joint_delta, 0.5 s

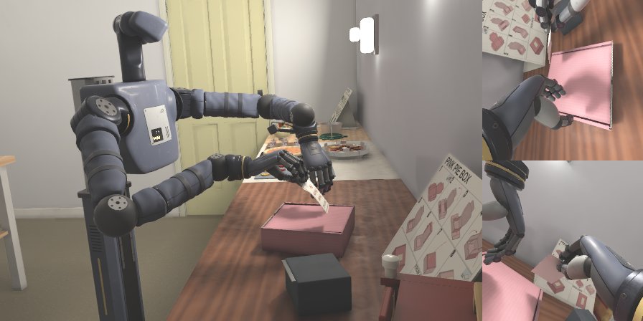R joints 43 41 -63 121 -26 -60 75, 592 -96 995, 78 10 -62, 60 14 78, 0, tips 15 43 124, 21 55 125, 4 54 125, -12 51 121, -28 52 110. L joints 83 29 -86 87 80 -65 5, 578 59 925, -10 17 -98, -59 78 20, 47, tips 15 -16 125, 21 -78 126, 4 -78 125, -12 -78 122, -28 -80 109. Torso joints 675. Base. Camera 873 -1203 1298, -36 91 -21, 93 36 -7

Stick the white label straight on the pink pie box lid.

R506364464453462385449500t500509497i499494498m500495498r500500500l500501500 L507496504456539476368499t500500500i500499500m500500500r500500500l500500500 B500500500
